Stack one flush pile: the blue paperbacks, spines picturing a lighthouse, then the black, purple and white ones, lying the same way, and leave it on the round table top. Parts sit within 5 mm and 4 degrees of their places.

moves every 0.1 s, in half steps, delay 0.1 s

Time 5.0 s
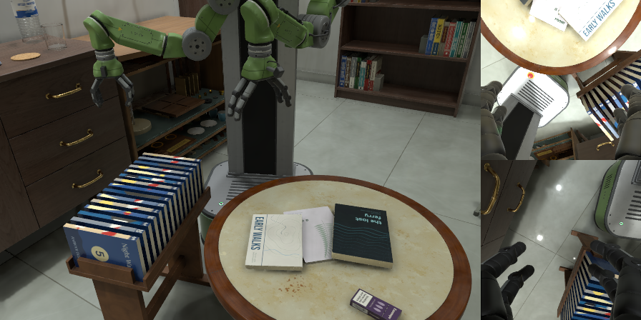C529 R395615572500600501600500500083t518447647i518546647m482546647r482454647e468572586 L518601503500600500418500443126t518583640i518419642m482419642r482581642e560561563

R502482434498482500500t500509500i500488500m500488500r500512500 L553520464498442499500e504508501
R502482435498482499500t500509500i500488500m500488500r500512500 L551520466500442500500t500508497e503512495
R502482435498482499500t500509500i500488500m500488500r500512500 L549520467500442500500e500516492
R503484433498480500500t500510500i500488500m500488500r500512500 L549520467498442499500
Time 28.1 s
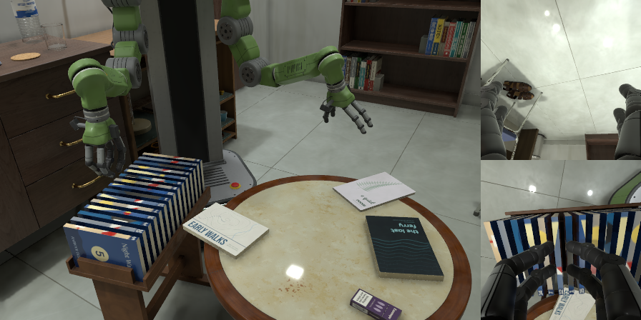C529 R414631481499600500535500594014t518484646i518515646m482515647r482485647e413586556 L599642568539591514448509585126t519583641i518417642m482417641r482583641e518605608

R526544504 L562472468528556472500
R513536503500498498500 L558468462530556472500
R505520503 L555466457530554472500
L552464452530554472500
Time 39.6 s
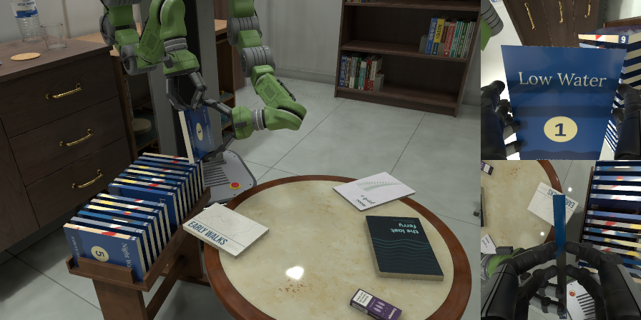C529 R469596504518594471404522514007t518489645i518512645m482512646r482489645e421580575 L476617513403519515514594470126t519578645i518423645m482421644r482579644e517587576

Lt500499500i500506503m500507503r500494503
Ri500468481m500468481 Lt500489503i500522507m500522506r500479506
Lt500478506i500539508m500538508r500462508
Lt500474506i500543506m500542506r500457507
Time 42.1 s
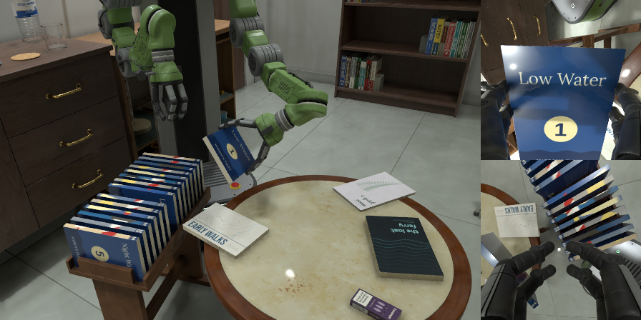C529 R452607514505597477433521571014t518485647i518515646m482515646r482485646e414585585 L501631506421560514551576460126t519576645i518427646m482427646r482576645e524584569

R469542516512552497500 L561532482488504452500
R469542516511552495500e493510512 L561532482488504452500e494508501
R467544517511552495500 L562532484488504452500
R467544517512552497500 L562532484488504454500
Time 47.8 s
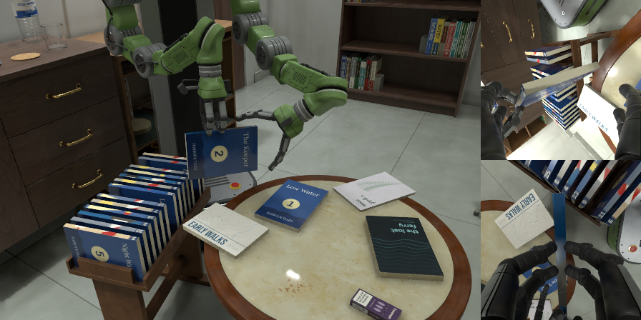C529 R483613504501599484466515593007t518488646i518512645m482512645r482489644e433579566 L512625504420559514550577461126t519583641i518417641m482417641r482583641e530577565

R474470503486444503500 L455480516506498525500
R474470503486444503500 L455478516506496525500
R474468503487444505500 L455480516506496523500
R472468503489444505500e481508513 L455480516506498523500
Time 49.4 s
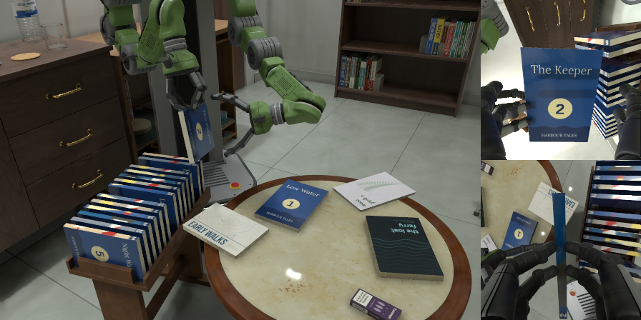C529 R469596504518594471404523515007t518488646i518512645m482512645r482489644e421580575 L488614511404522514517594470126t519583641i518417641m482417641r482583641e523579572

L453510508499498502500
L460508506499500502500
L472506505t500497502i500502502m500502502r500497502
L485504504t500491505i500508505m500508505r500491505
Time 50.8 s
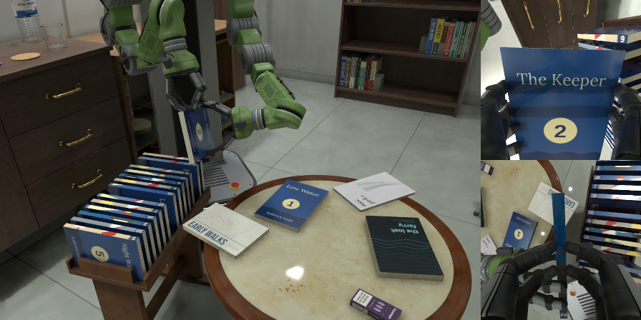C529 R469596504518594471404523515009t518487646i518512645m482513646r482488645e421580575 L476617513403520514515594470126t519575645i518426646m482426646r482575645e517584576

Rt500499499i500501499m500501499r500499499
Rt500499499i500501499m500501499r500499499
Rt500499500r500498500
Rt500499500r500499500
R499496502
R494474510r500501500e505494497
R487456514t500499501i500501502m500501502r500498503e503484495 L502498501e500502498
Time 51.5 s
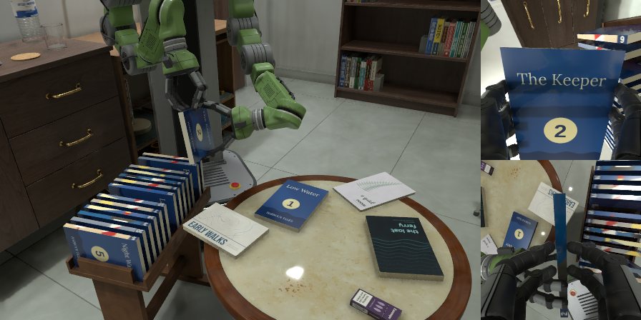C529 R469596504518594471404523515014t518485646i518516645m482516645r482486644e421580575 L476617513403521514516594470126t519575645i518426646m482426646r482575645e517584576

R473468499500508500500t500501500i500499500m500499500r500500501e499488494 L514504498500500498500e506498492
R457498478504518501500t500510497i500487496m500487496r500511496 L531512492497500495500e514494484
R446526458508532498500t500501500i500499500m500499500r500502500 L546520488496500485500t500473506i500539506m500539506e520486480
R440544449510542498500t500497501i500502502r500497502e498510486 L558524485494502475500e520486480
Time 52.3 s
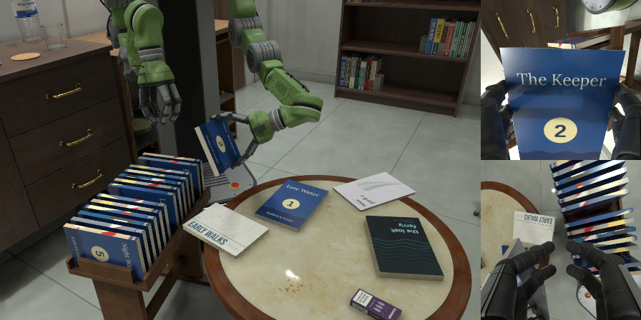C529 R450601491509596475419522554014t518485646i518515647m482515647r482485647e420581568 L493626508412545514538585464126t519575645i518426646m482426646r482575645e523581570

R447542454510554498500 L564528484488506454500
R447542454510554498500 L564528484488504454500
R447542454509554496500 L564528484488504452500
R447540454509554496500 L562528484488504452500
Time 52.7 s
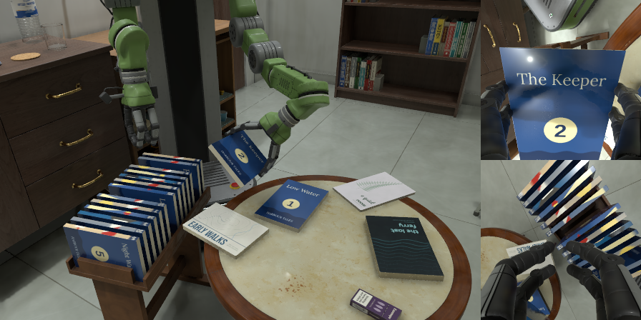C529 R438611481502598481448517584014t518485646i518515647m482516647r482484647e419583560 L509634504433573512563564456126t519575645i518426646m482426646r482575645e524581569

R445542454512554497500 L562528484488506454500
R444542452510554498500 L562530484488506454500
R444544450510552498500 L566532483488504454500
R441548449510552498500 L568536485488504454500
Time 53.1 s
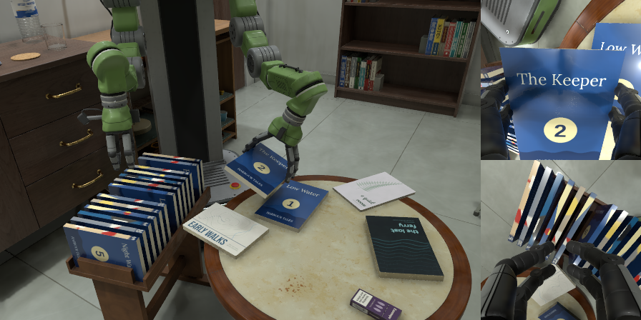C529 R426621470499600490487510599014t518485646i518515647m482516647r482484647e417585548 L524641500463593508579535449126t519575645i518426646m482426646r482575645e523585569

R442556451508550498500 L566540483487504458500
R449562455507544496500 L562542484489504464500t500472506i500538506m500538506r500456506
R465562470503532497500 L549542490491504473500
R481556484500518500500 L533538493494502485500
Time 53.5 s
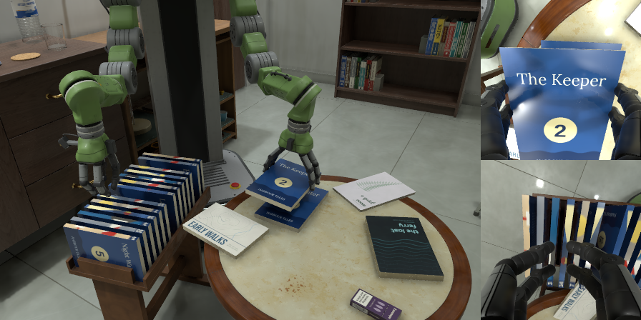C529 R412635458500600500527500596014t518485646i518515647m482516647r482484647e412584534 L541652496495600501584505445126t519575645i518426646m482426646r482575645e521591569

R493534496498508500500 L516524498
R500510500
hold
hold
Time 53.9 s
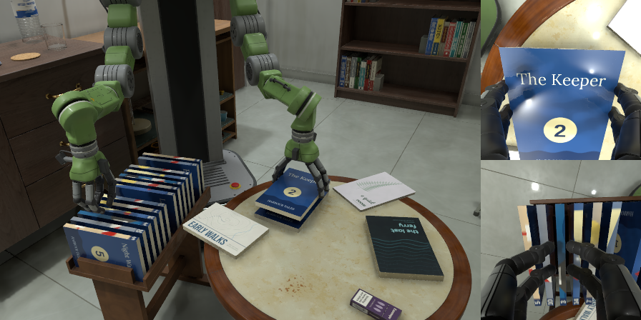C529 R411641457500600500533500595014t518485646i518515647m482516647r482484647e411585534 L545656495500600500583500445126t519575645i518426646m482426646r482575645e522591569

hold
hold
R504518501 L500512500
R508534500 L500524500498500499500
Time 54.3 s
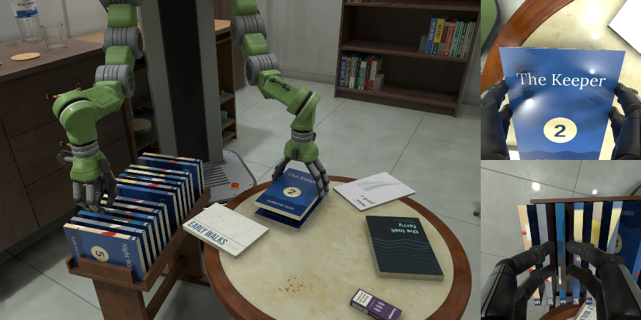C529 R411642457500600499532501595014t518485646i518515647m482516647r482484647e412586534 L544657495500600499583500445126t519575645i518426646m482426646r482575645e521591569

R508536500 L499526502
R508530500500498500500 L499522502
R506522500 L499514502
R504514501t500503500i500497500m500497500r500502500 L499508502t500479505i500528506m500528506r500467507
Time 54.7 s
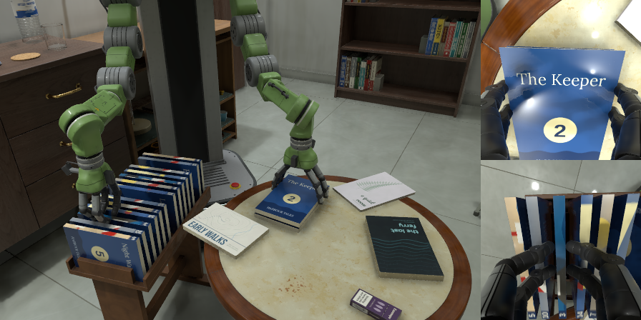C529 R413649456500600500531500595014t518485646i518515647m482515646r482486646e412587534 L544663495500600499583499445126t519575645i518426646m482426646r482575645e521592569

R501512504t500505500i500499500m500498500r500498501 L500502500t500493502i500509503m500509503r500489503
Rm500501500 Lt500501500i500500501m500500501r500501500
Rt500504499i500493498m500494498r500504499 Lt500502500i500499501m500499501
Rt500512494i500479491m500480491r500517493 Lt500502500i500499500m500499500r500502500
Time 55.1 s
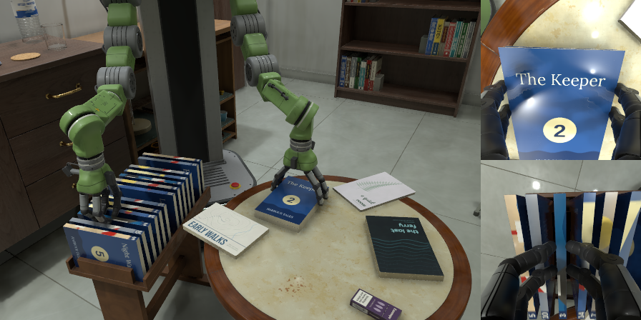C529 R413650456500600499531501595011t518487647i518514647m482514646r482488645e412587534 L544663495500600499583499445126t519577645i518423645m482423645r482577645e521592569

Rt500520489i500468482m500468483r500528485 Lt500502500r500502500
Rt500523487i500465479m500466480r500531482 Lt500505497i500497497m500497497r500505497
Ri500466480r500531482 Lt500507496i500492495m500492495r500506496
Lt500505497i500493496m500493496
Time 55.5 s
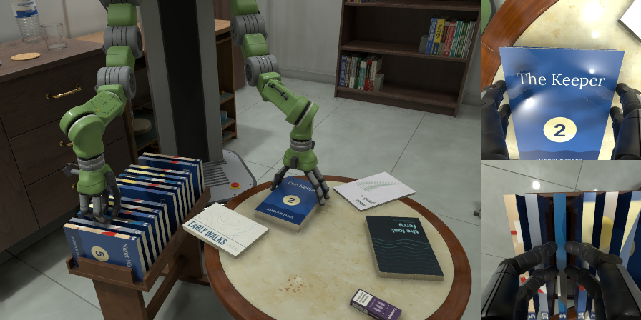C529 R413650456500600499531501595007t518489646i518512646m482512646r482489645e412587534 L544663495500600498583499445126t519580643i518421644m482421644r482580644e521592569

Lt500502499i500497498m500497498r500502498
hold
Lt500499500
R501506504 L500496502
R501492504 L500484502
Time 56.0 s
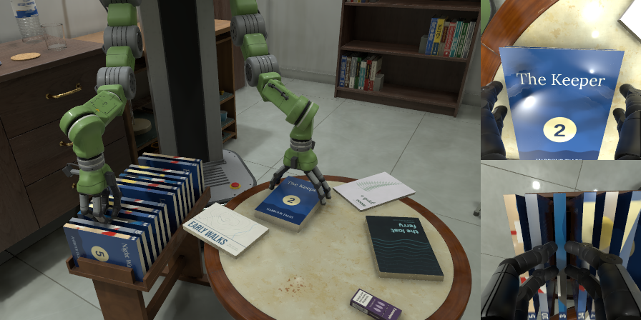C529 R413650456500600499531501595007t518489646i518512646m482512646r482489645e412587534 L544663495500600499583499445126t519583641i518417641m482417641r482583641e521592569

R501474504 L498470500500500502500
R499456502 L495458503502500510500
R500448502 L489452507504500515500
R500438502 L476454510505498521500
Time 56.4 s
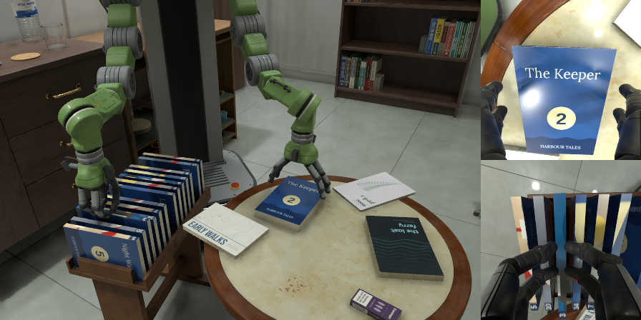C529 R413644456500600500531500595007t518489646i518512646m482512646r482489645e413586534 L543656495496600499583503445126t519583641i518417641m482417641r482583641e522591569

R500430502 L464460511507496527500
R500420500 L460464512507496529500
R500410502 L458466515508498531500
R500396502 L458466515508498531500
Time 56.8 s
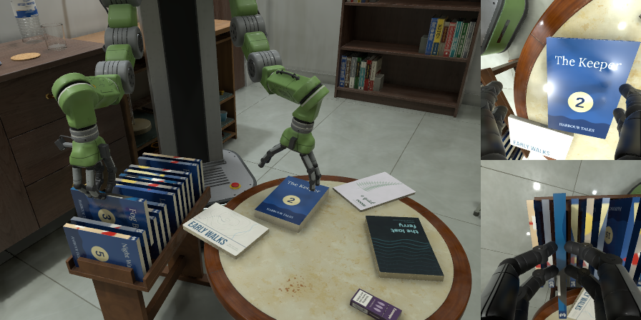C529 R413626456500600499531501595007t518489646i518512646m482512646r482489645e413580532 L534647498474597504582524447126t519583641i518417641m482417641r482583641e524587568

R503392503500498500500 L460466514508498531500
R519404518498482500500 L462468514510496532500
R540424535495462503500 L462470514510496532500
R556452548491452504500 L462470514508498533500
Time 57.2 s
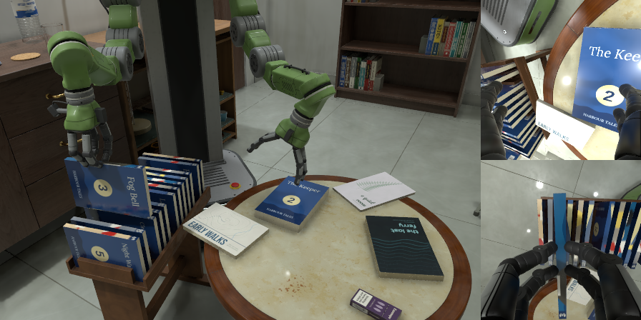C529 R416608459499600497522503597007t518489646i518512646m482512646r482489645e413572532 L526641500456589508576542451126t519583641i518417641m482417641r482583641e526584568

R561474554490448502500 L462470514508498533500
R562486556490446502500 L462470514508496531500
R561488554491446504500 L462472514508496531500e507490496
R559490551491446504500 L462472514508496531500
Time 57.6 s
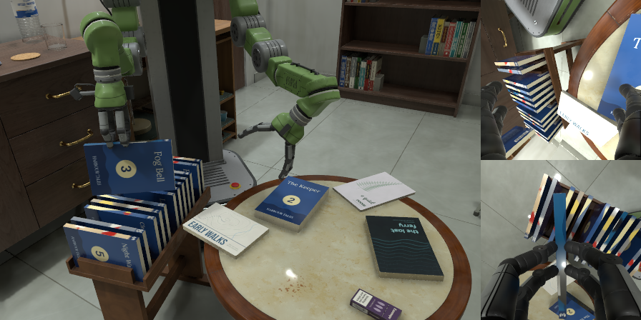C529 R429603470499599488483512598007t518489646i518512646m482512646r482489645e418573545 L517634503436576512565562456126t519583641i518417641m482417641r482583641e527580567

R556490550488444503500 L464470511508496531500
R554488550488444503500 L462470514508498531500
R554488550490446502500e503496553 L460470514508498531500e503492495
R556490550490446502500 L458472515508496531500
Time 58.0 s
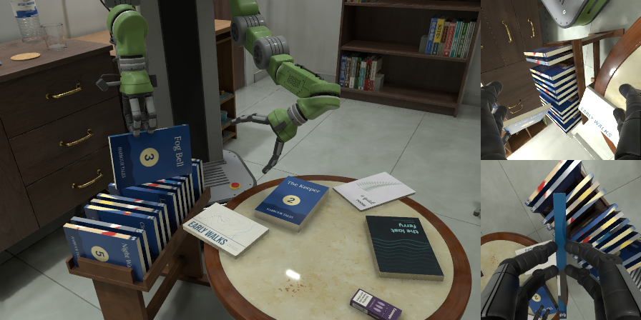C529 R441601480503598479445519581007t518489646i518512646m482512646r482489645e421576557 L508627505420558514550577461126t519583641i518417641m482417641r482583641e528577566

R556490550488446503500 L458470515507496529500
R557488552488446503500e502522532 L456470515507498529500
R557488553491448504500 L458468515505498528500
R560488555491450504500 L460472514506498525500
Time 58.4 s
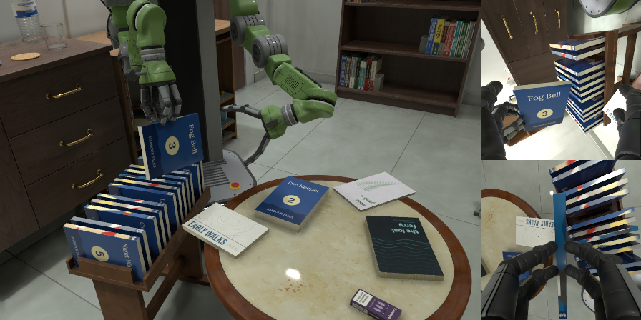C529 R454598491509596473417522550007t518489646i518512646m482512646r482489645e421577568 L498620508409539515532589467126t519583641i518417641m482417641r482583641e527576568

R562486556490452502500 L464472513505498521500
R556488550492460502500 L468476512504498517500
R545492540496470501500 L473482509503498514500
R524494523498484499500 L485488504
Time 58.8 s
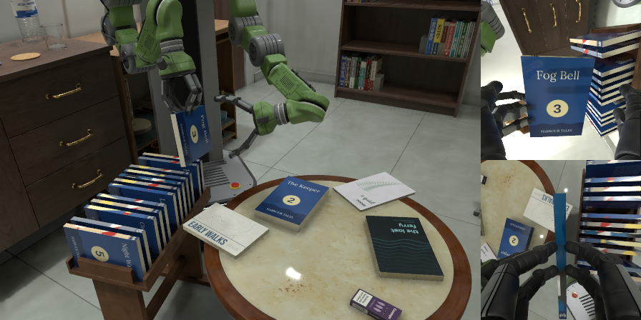C529 R467596502516594471404522519007t518489646i518512646m482512646r482489645e421579574 L491614511404525514520593470126t519583641i518417641m482417641r482583641e525576570

R506496509500494498500
hold
L500500502
hold
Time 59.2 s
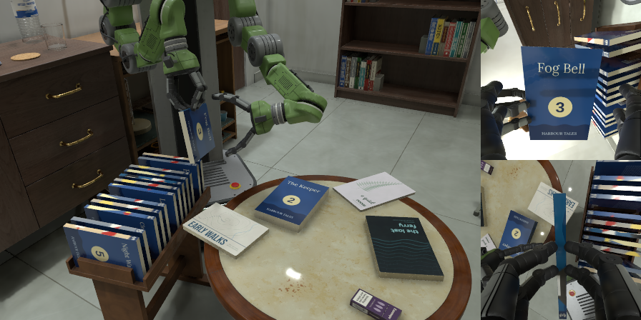C529 R469596504518594471404522514007t518489646i518512646m482512646r482489645e421579575 L490614511404523514518594471126t519583641i518417641m482417641r482583641e524576571

hold
L477504506499500502500
L455512509499500504500
L449514509499500504500
L453510508
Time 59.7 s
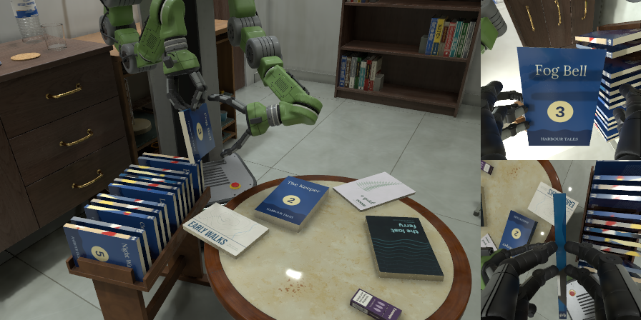C529 R469596504518594471404522514007t518489646i518512646m482512646r482489645e421579575 L484615512403521514516594470126t519583641i518417641m482417641r482583641e521580573

L461508508
L473506507500500502500t500497502i500502502m500502502r500499501
L486502503t500492505i500508505m500508505r500494504e495510503
Lt500488505i500512505m500512505r500490505e499508502
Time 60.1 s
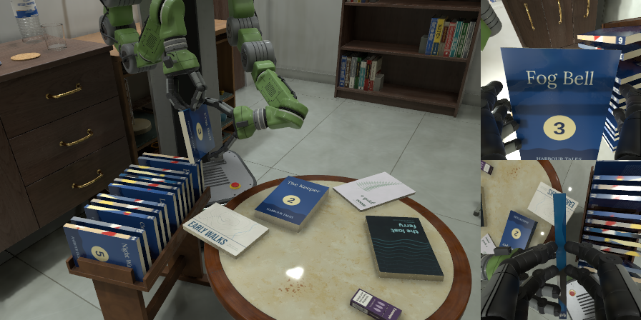C529 R469596504518594471404522514007t518489646i518512646m482512646r482489645e421579575 L476617513403520515515594470126t519583642i518417641m482417641r482583641e518582575

L499500502t500489504i500514504m500514504r500489505
Lt500495500i500501500m500501500r500489502
Lt500501500i500505503m500505503r500496502
Lt500490503i500522507m500522507r500481506
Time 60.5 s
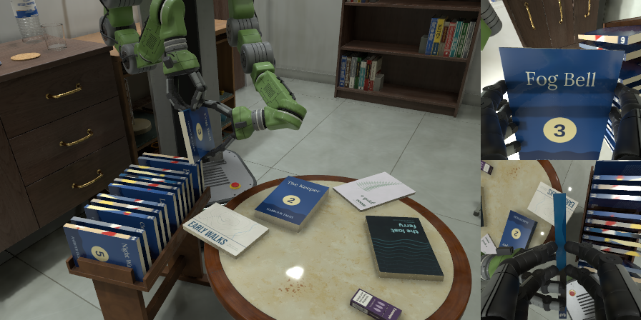C529 R469596504518594471404522514007t518489646i518512646m482512646r482489645e421579575 L476617513403520514515594470126t519574645i518423644m482423644r482574645e518583575

Lt500480505i500542508m500542508r500467507
R500498500t500517491i500474487m500474487r500524488 Lt500475506i500543507m500544507r500460507
Rt500506498i500490497m500491497r500509497 Lm500542506
Rt500499500i500501500m500501500r500499500 Lt500475506m500541506r500459507
Rt500499500i500501500r500499500 Lt500474506i500540506m500540506
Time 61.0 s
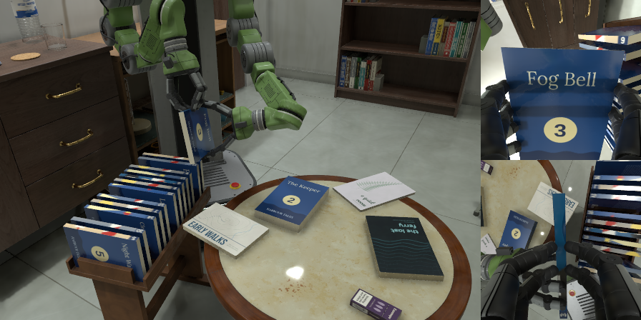C529 R469596504518594471404522514009t518488646i518513647m482513647r482488645e421579575 L476617513403519514514594470126t519575645i518427646m482426646r482575645e518583575

Rt500499499i500501499m500501499r500498499
Rt500498499i500501499m500501499
Rt500497500i500502500m500502500r500497500
Rt500498500i500502500m500502500r500499500
R499496504i500501500m500501500
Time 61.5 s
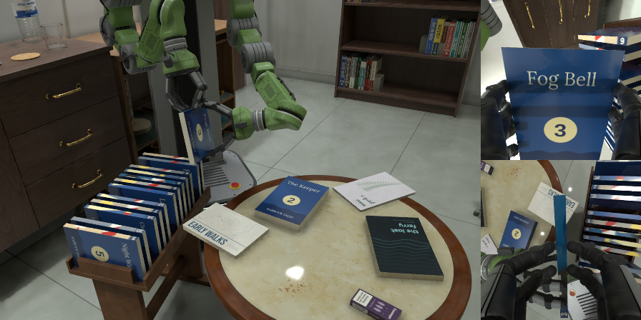C529 R469596504518594471404522514016t518484646i518516646m482516646r482486645e421579575 L476618513403519514515594471126t519575645i518427646m482427646r482575645e518583575

R495474512e501492496
R489458515500502500500t500500501i500499501m500498501r500499502e505490495 L502498500
R483482506502508500500t500504499i500492498m500493498r500504499e499498496 L515504496498500499500
R476518496504518499500t500500501i500499500m500499500r500499501 L531510494499500494500
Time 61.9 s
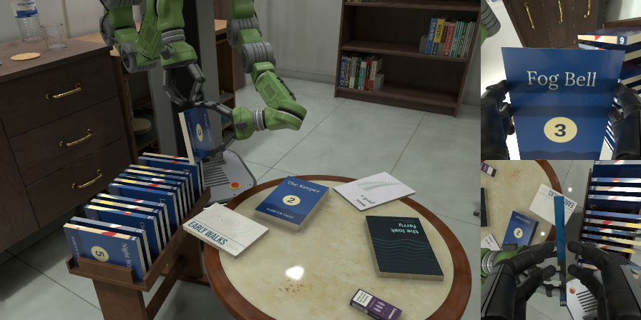C529 R467590506518594471404523516016t518484646i518516647m482516647r482485646e421578575 L476618513403520515515594470126t519575645i518427646m482427646r482575645e518583575

R474546486508532498500r500499501 L546516488496502485500
R475560484510544498500 L556520486493502473500
R475562484512550497500m500501501 L566526483491504465500
R472558487512552497500 L570526482490504459500
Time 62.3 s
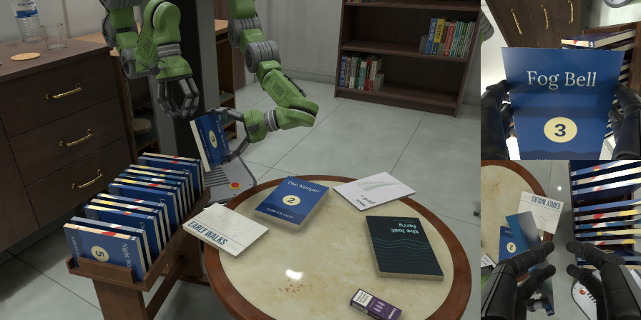C529 R462601503512596473412522542015t518484647i518515646m482515646r482484647e421583575 L488623510407534515528590467126t519575645i518427646m482427646r482575645e521581572

R470554489510552498500 L570524482489504455500
R470552489510552498500e497516497 L568524483488506454500e505496495
R469548491511552495500 L566524483488506454500
R464546495511552495500 L562524484486504454500
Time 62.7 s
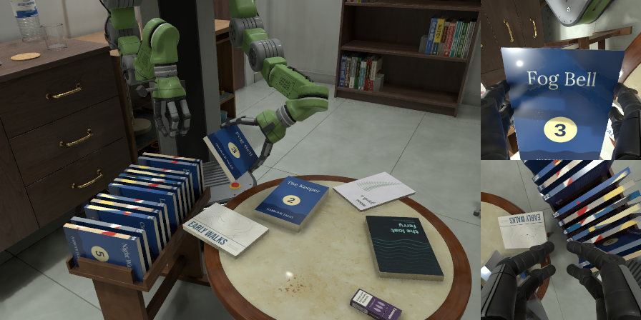C529 R454615499504598480440519578015t518484647i518515646m482516647r482484647e420589573 L505631505427567514557571458126t519575645i518427646m482427646r482575645e525580568

R462544497510552498500 L561524482486504452500
R459540500510552498500 L560524485488504452500t500473506i500539506m500539506
R453534504512552497500 L562524484488506454500
R449532509512552497500 L562526484488506454500
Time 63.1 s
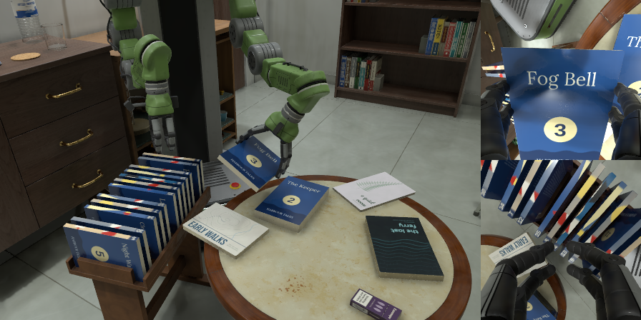C529 R445624499500599487476512596015t518484647i518515646m482516647r482484647e418592573 L520637501455589510575544451126t519575645i518426646m482426646r482575645e523583568

R443530512512552497500 L564530484488504454500
R442530515512552497500e486502512 L566532483488504454500e493514504
R444536514510550498500 L566536483487504456500
R448546513510544498500 L562538484488504462500
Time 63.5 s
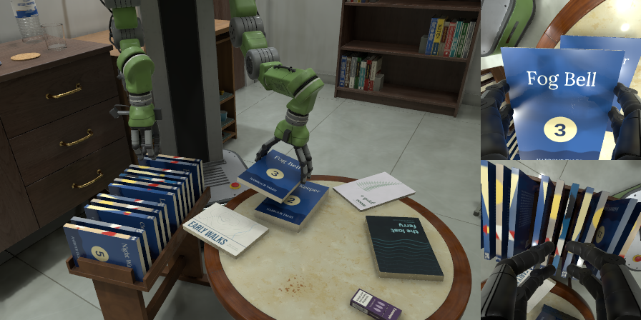C529 R434630502499600495511505599015t518484647i518515646m482516647r482484647e416593575 L534644498483598504583517447126t519575645i518426646m482426646r482575645e522586568

R463552509508532498500 L548542488491504473500
R479550505504520499500 L532538490494502485500
R491530504 L516522498
R497508503e499502502 L504504501e500512502
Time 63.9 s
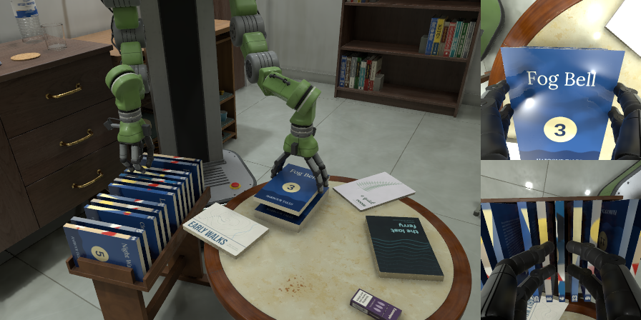C529 R427641504500600501532499595015t518484647i518515646m482515647r482484647e414598577 L544653495499600501583501445126t519575645i518426646m482426646r482575645e522589569

hold
hold
hold
L500498500
R502508500 L500504500
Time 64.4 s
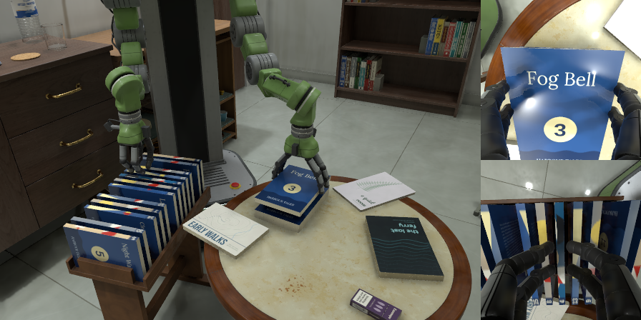C529 R427642504500600500532500595015t518484647i518515646m482515647r482484647e414598577 L544653495500600500583500445126t519575645i518426646m482426646r482575645e521591569

R506526499 L498516500t500472506i500538506
R508536498 L499524502
R506534499 L499522502
R504526499 L500516500498500500500
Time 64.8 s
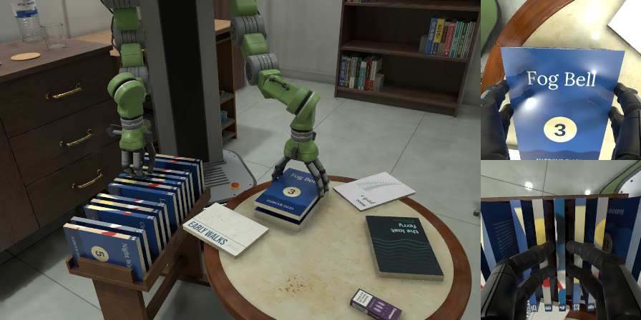C529 R428646503500600500532500595015t518484647i518515646m482515647r482484647e414600577 L544657495500600500583500445126t519575645i518426646m482426646r482575645e521591569

R502518501 L499510502
R502512501t500506500i500496501m500495500r500500501 L499504502t500486504i500519505m500519505r500480505
Ri500501501m500500501r500498501 Lt500500499i500500501m500500501r500500501
Rt500506500m500501500 Lt500501500i500499500m500499500r500501500
